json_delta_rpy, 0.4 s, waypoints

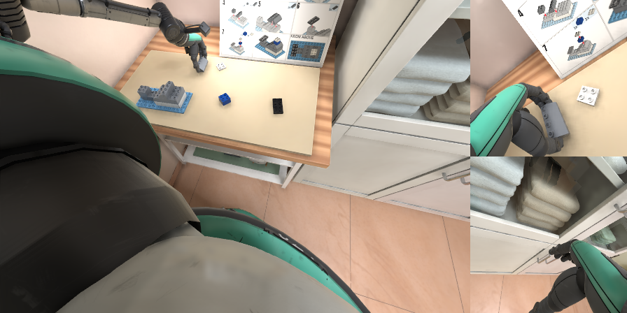R 527 -359 115, -1 0 -100, 99 -17 -1, 96, tips 15 -12 123, 21 106 124, 4 106 125, -13 107 122, -28 104 102. L 539 538 32, 0 0 -100, -92 -39 0, 57, tips 15 -12 124, 23 -84 125, 6 -84 125, -10 -40 62, -21 -39 56. Base. Camera 112 39 465, 32 30 -90, 56 -82 -8

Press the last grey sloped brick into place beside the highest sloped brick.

{"right": {"position": {"x": -0.1, "y": 0.0, "z": 0.0}, "thumb": {"thumb_x": -0.1, "thumb_y": 0.0, "thumb_z": 0.0}}, "left": {"position": {"x": -0.6, "y": -0.3, "z": 19.7}, "grip": 0.44, "thumb": {"thumb_x": 3.9, "thumb_y": -43.3, "thumb_z": -13.1}, "index": {"index_x": -1.7, "index_y": 24.0, "index_z": -4.0}, "middle": {"middle_x": -0.4, "middle_y": 21.9, "middle_z": -6.0}, "ring": {"ring_x": 0.0, "ring_y": -0.1, "ring_z": -4.1}, "little": {"little_x": 0.0, "little_y": -0.6, "little_z": -3.0}}, "base": {"forward": 0.0, "left": -0.1, "turn_left": 0.0}}
